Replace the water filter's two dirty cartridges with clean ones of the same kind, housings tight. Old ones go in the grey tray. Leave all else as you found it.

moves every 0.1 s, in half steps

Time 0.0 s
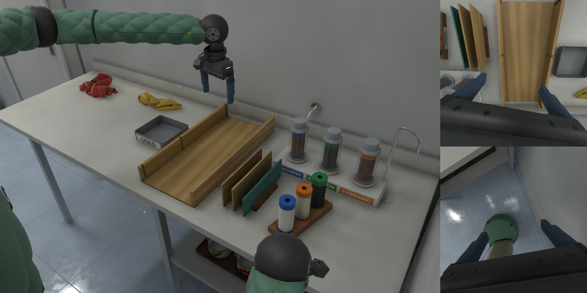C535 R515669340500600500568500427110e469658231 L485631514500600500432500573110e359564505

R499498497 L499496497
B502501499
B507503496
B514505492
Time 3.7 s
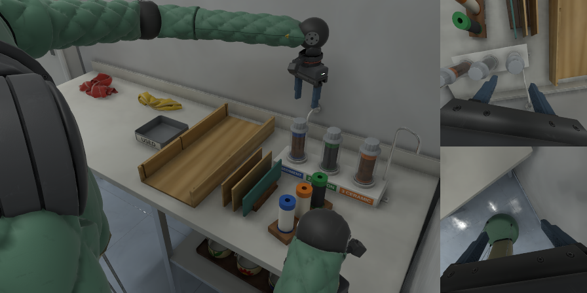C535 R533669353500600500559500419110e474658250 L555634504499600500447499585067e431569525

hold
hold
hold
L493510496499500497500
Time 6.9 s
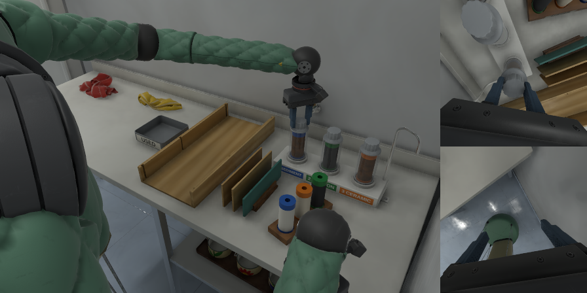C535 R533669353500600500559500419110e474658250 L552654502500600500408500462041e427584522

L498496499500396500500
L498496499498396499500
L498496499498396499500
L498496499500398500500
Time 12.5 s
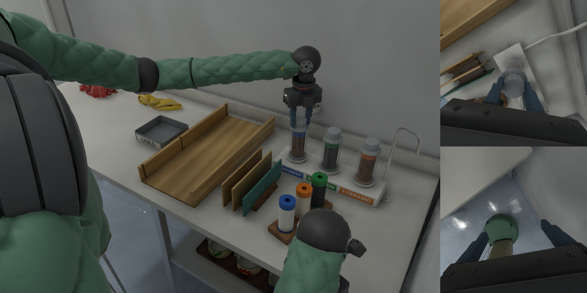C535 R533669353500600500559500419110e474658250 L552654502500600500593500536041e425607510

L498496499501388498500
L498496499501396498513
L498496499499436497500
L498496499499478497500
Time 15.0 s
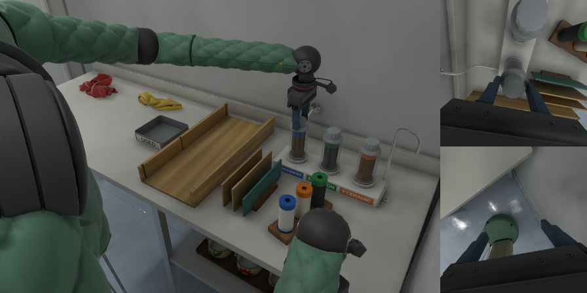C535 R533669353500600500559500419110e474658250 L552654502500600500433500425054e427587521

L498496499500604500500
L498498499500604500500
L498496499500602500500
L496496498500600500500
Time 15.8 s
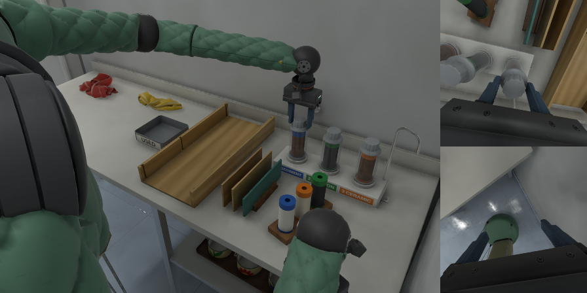C535 R533669353500600500559500419110e474658250 L552654502501600500425500566054e428577524

L497496501500604500500
L498496499500596500500
L498498499500558500500
L498496499500520500500
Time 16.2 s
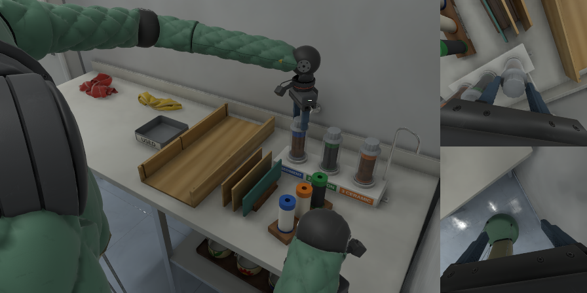C535 R533669353500600500559500419110e474658250 L552654502501600500480500598054e429574524

hold
L498496499500500500460
L498496499500500500460
L496496498500500500460
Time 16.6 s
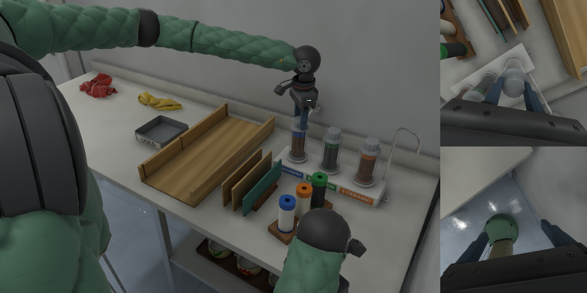C535 R533669353500600500559500419110e474658250 L552654502500600500482500598041e429574524

L496496500500500500490
L496496500500492500490
L496496498500456500490
L498496499500418500500e508524489
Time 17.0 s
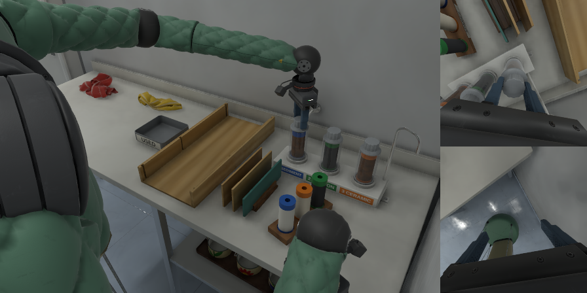C535 R533669353500600500559500419110e474658250 L552654502500600500469500595041e429575524

L498496499500400500500
L496496498500398500500
L496496498500398500500
L498496499500400500500
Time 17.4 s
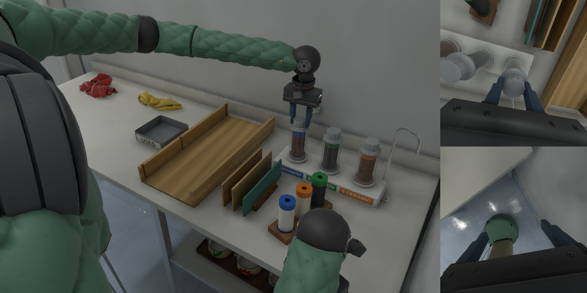C535 R533669353500600500559500419110e474658250 L552653502500600500412500547041e428579523

L498496499500398500500
L498496499500398500500
L498496499500400500500
L498496499498398499500
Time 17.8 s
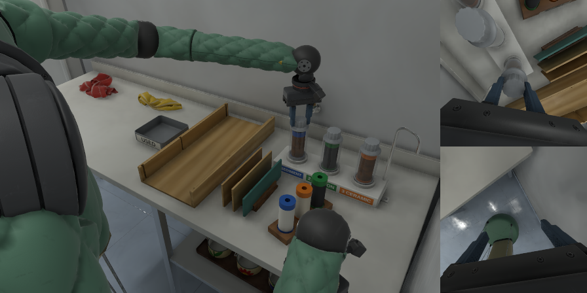C535 R533669353500600500559500419110e474658250 L552653502500600500404500473041e427583522

L498496499498396499500
L499496497500398500500
L499496497500398500500
L499496497500398500500
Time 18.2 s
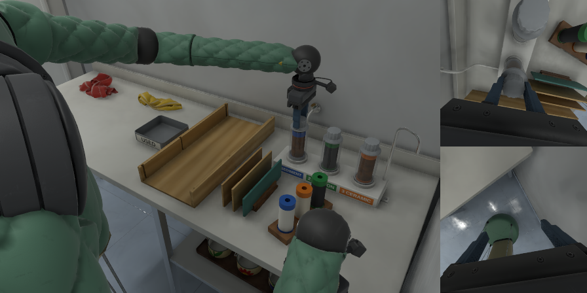C535 R533669353500600500559500419110e474658250 L551653502500600500451500413041e426587520

L500496500498400499500
L500496500499396497500e507534481
L500496500501396498500
L500496500501396498500
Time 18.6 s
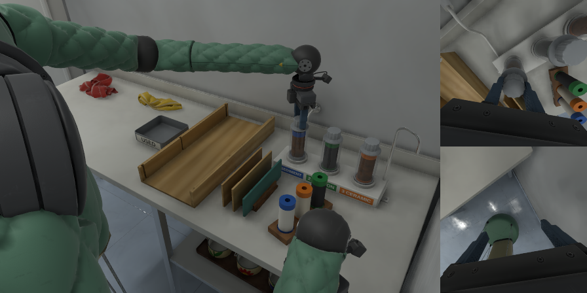C535 R533669353500600500559500419110e474658250 L551653502500600500526500403041e426593518

L500496500501400498500
L500496500501398498500
L500496500501400498500
L500496500501396498500
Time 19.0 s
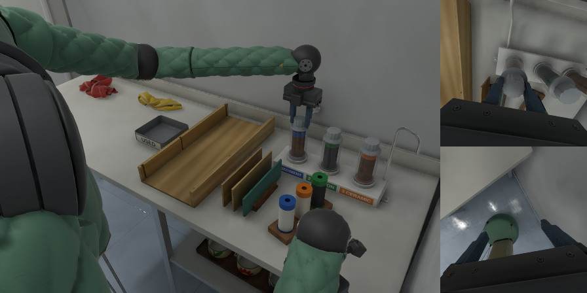C535 R533669353500600500559500419110e474658250 L552653502500600500585500448041e426599515

L499496502501398498500
L499496502501398498500
L499496502501396498500
L499496502501400498500
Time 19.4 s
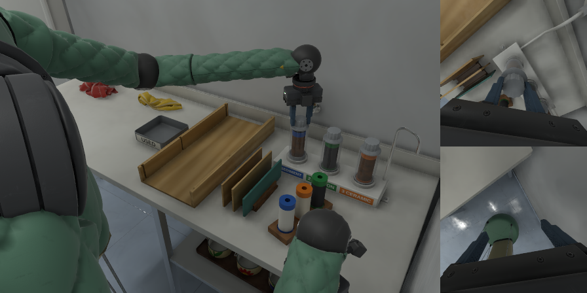C535 R533669353500600500559500419110e474658250 L552653502500600500597500523041e426605511

L498498499501400498500e511540470
L498496499501406498500
L498494499501438498500
L498490499
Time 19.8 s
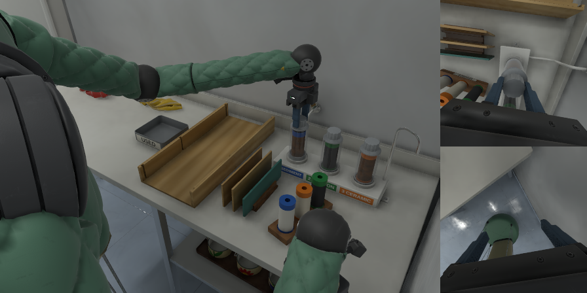C535 R533669353500600500559500419110e474658250 L552652502500600500565500576041e426612507

hold
L496494500
L496496500
hold
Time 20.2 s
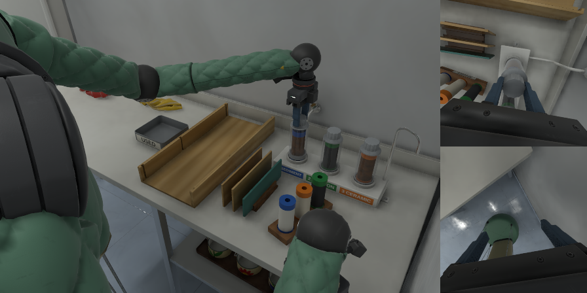C535 R533669353500600500559500419110e474658250 L552652502500600500564500577041e426612507

L498494499
L498482499
L497464501
L496438500
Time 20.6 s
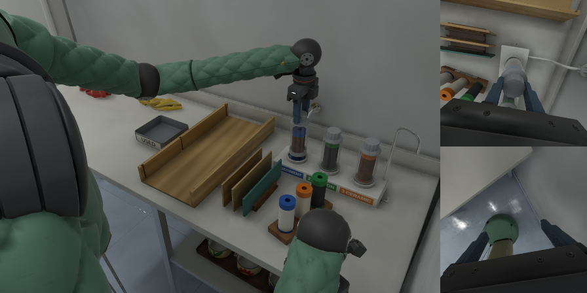C535 R533669353500600500559500419110e474658250 L552647502500600500564500577041e426611507

L496418500
L498404499
L498402499
L497412496500504500500e522458514
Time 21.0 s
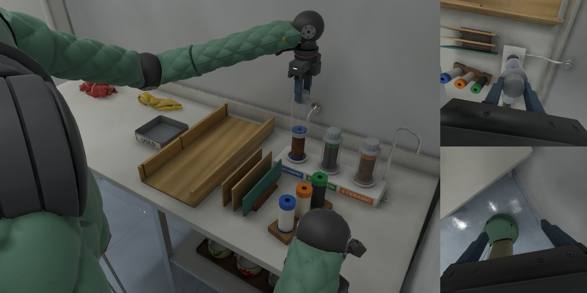C535 R533669353500600500559500419110e474658250 L552627502501600500564499577041e429604511

L497436489499508502500e515446524
L492454469500514500500e508436531
L487468443500518500500e505456521
L483486421498520499500e509484505
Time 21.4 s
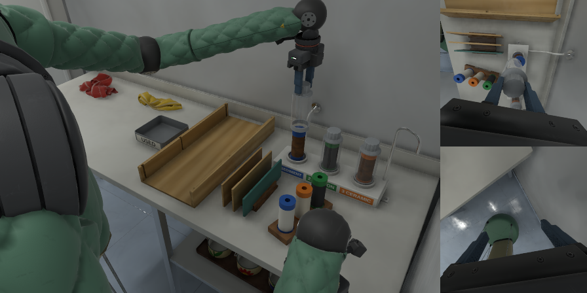C535 R533669353500600500559500419110e474658250 L550619493500600500573500569041e429593517

L483504408498522499500e510484503
L483526412500522500500e507494499
L485546425500522500500e508516489
L488574442499522502500
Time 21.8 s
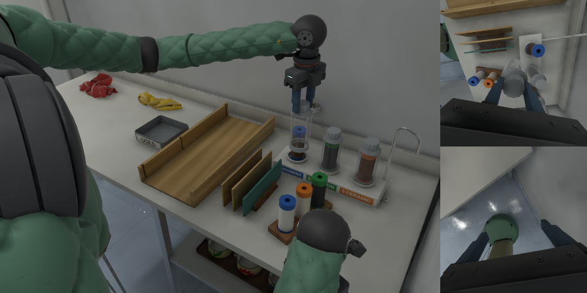C535 R533669352500600500559500419110e474658250 L547627475500600500583499556041e429593517

L492586460500520500500
L494594477498520499500
L493600487498520499500
L496596495
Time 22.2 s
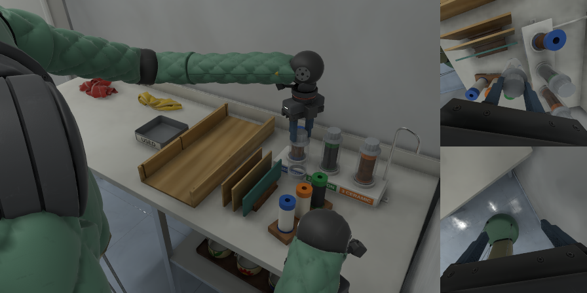C535 R533669353500600500559500419110e474658250 L546649471500600499590500543041e427601513

L496588498
L496568498
L497550501
L497532501
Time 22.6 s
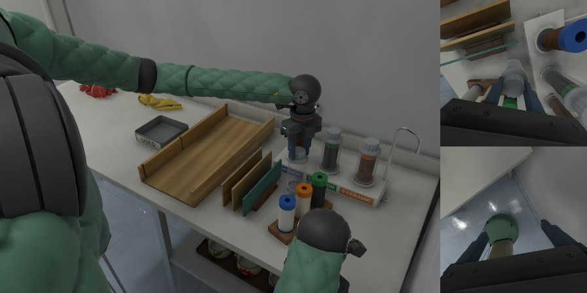C535 R533669353500600500559500419110e474658250 L546663471500600499590500543041e426607510

L497522501
L497508501
hold
hold
L497498501500502500525
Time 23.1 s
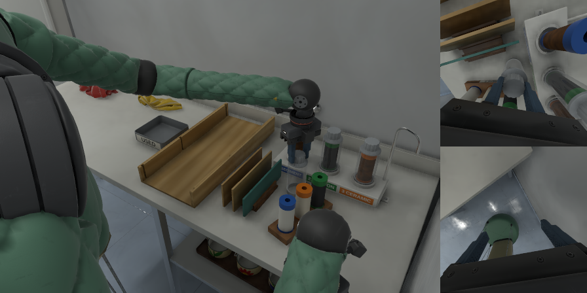C535 R533669353500600500559500419110e474658250 L546665471500600500590500543041e425609509

hold
hold
hold
hold
hold
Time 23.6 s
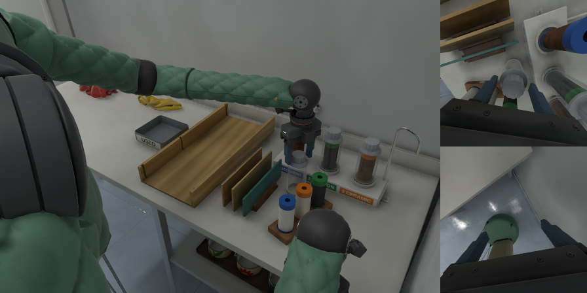C535 R533669353500600500559500419110e474658250 L546665471500600500591500542066e425609509

L497488501
L497474501
L498460504
L498452508500506500500
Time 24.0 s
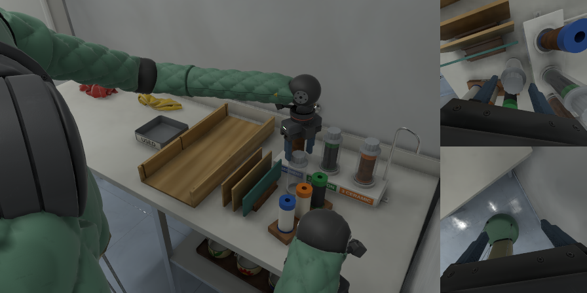C535 R533669353500600500559500419110e474658250 L546661471500600500591500542066e426607510

L502452526500512500500
L507458556500514500500
L512466581500514500500
L512478594500516500500
